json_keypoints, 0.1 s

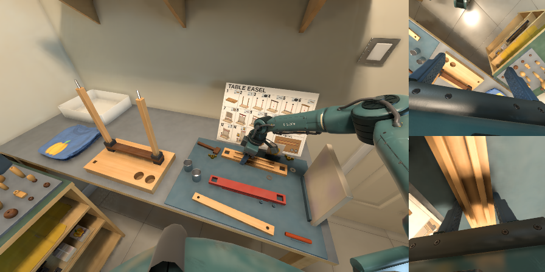R 553 -279 22, 11 18 -98, -84 54 0, 55. L 290 300 409, 0 0 -100, 0 100 0, 110. Base. Camera 112 -14 576, 74 -13 -66, -17 -99 0
{"right": {"points": [539.1, -299.7, 139.9, 584.3, -298.7, 22.5, 520.8, -258.4, 22.5]}, "left": {"points": [290.3, 300.4, 529.2, 290.2, 365.4, 409.1, 290.4, 235.4, 409.2]}, "base": [0.0, 0.0, 0.000]}

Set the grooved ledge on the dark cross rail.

{"right": {"points": [539.2, -299.0, 149.9, 580.2, -295.5, 32.5, 525.1, -260.6, 32.5]}, "base": [0.0, 0.1, 0.000]}
